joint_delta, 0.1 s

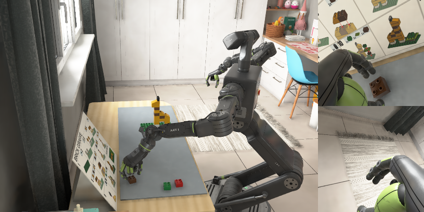R joints 52 119 -77 114 89 -27 16, 300 -555 91, 0 2 -100, 97 -24 0, 50, tips 15 14 124, 24 79 125, 6 79 126, -10 40 66, -21 39 60. L joints 74 97 -92 94 58 -51 61, 376 640 47, -1 0 -100, -67 -74 1, 49, tips 15 -15 124, 23 -78 125, 6 -79 125, -10 -40 66, -21 -39 59. Torso joints 302. Base. Camera -180 1697 911, 34 -85 -40, -92 -38 1

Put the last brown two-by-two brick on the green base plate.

R500500500500500500500499t500500500i500500500m500500500r500500500l500500500 L499499499501496502505501t500500500i500500500m500500500r500500499l500501500 B500500500
